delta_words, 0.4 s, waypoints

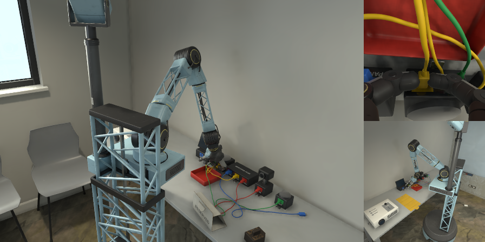R 252 959 1586, 24 91 32, -68 -8 73, 9, tips 0 -19 157, 30 126 156, 0 14 160, -30 124 158. Base. Camera 1794, 1 38 93, 100 -2 0

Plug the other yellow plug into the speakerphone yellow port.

R right 1 down 1 near 1 tipaway 0 open 31t500484503i500499501m500520500r500501499
